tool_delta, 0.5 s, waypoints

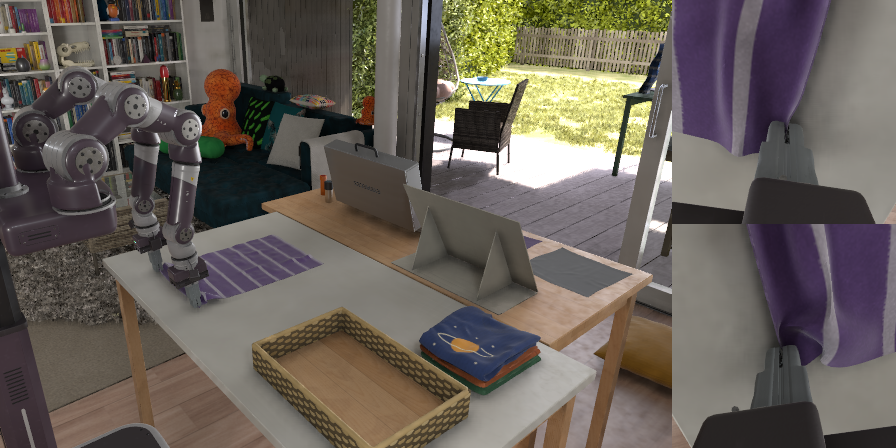R -398 785 1344, 8 99 7, 77 -11 62, 1. L -571 785 1565, 7 100 6, -78 9 -62, 2. Base. Camera 1602, 0 38 93, 100 0 0

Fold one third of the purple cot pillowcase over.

R500517464505502500501 L500483463495501500498 B500500500
